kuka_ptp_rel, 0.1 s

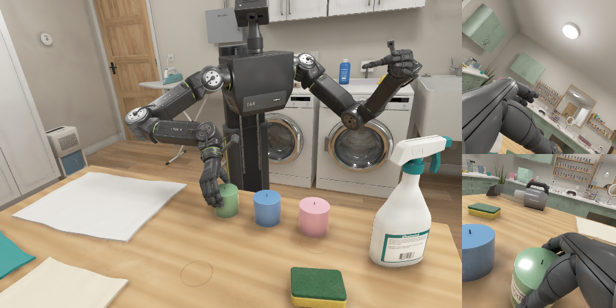R joints 16 70 -32 126 17 -66 108, 506 -316 48, 43 28 -86, 71 -69 13, 75, tips 11 -7 104, 17 81 105, 3 79 106, -11 76 102, -23 76 91. L joints 45 22 -7 98 91 -52 39, 578 103 369, -6 -100 0, -94 6 -33, 81, tips 13 10 103, 18 -89 104, 3 -89 105, -11 -90 102, -24 -88 86. Torso joints 684. Camera 1148 -503 467, -87 29 -40, 34 94 -8

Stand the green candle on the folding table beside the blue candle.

R: PTP_REL {A1 3.38, A2 -0.80, A3 -0.46, A4 -0.06, A5 2.22, A6 -2.05, A7 -1.70}
R: GRIP(80.6)
R: SET_thumb({thumb_x 0.9, thumb_y -8.4, thumb_z -4.1})
R: SET_index({index_x 0.0, index_y 9.4, index_z -4.1})
R: SET_middle({middle_x 0.0, middle_y 5.8, middle_z -1.9})
R: SET_ring({ring_x 0.0, ring_y 7.1, ring_z -2.2})
R: SET_little({little_x 1.0, little_y 2.1, little_z -1.5})
L: PTP_REL {A1 0.06, A2 0.00, A3 -0.01, A4 -0.04, A5 0.00, A6 -0.01, A7 0.03}
